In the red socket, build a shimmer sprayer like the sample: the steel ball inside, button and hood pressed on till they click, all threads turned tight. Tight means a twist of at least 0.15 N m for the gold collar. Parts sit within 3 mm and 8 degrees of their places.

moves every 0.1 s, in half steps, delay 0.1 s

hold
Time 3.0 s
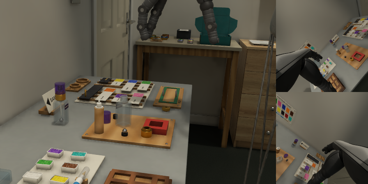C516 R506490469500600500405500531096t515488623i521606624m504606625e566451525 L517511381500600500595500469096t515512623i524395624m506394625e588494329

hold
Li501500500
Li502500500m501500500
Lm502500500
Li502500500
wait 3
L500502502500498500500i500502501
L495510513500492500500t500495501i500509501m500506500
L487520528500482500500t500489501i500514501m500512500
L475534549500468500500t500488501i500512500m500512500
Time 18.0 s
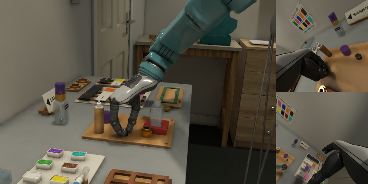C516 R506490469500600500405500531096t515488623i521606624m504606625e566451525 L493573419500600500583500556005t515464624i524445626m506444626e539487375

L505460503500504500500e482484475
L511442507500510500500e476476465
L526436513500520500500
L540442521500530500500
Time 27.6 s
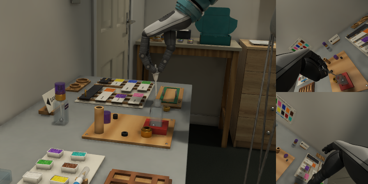C516 R506490469500600500405500531096t515488623i521606624m504606625e566451525 L512537428496600498600504508003t515464624i524444625m506446625e530475360

L509550504494500509500
L505554503e512520519
L501550502
L500540500
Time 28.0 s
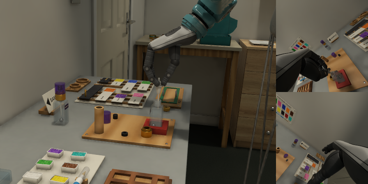C516 R506490469500600500405500531096t515488623i521606624m504606625e566451525 L513547429491599495599509507003t515464624i524444625m506446625e532479364

L500532500
L500520500
L500512500
L500506500
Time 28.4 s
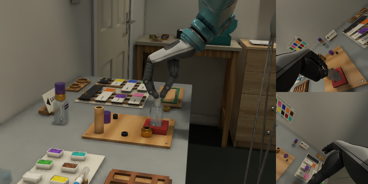C516 R506490469500600500405500531096t515488623i521606624m504606625e566451525 L513553429492600495599509507003t515464624i524444625m506446625e534481365

hold
hold
L500500500500500502500
hold
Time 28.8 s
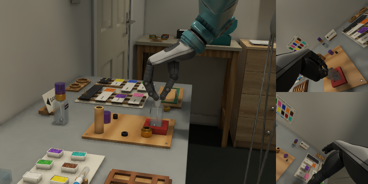C516 R506490469500600500405500531096t515488623i521606624m504606625e566451525 L513554429491600495599509507003t515464624i524444625m506446625e534481365

hold
hold
hold
hold
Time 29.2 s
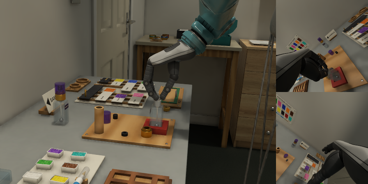C516 R506490469500600500405500531096t515488623i521606624m504606625e566451525 L513554429491599495599510507003t515464624i524444625m506446625e534481365

hold
hold
hold
hold
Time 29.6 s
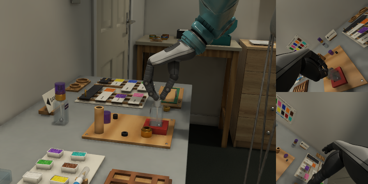C516 R506490469500600500405500531096t515488623i521606624m504606625e566451525 L513554429491599495599510507003t515464624i524444625m506446625e534481365

hold
hold
hold
Lt500495499i499504499
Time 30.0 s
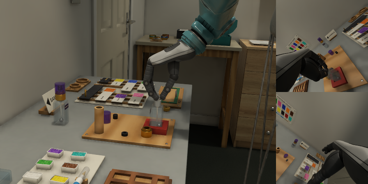C516 R506490469500600500405500531096t515488623i521606624m504606625e566451525 L513554429491599495599510507003t515464624i524444625m506446625e534481365

L500500500500502500500t500498500i500501500m500501500
Lt500501500i500499500m500499500
Lt500501500m500498500
Lt500502500i500498500m500497500
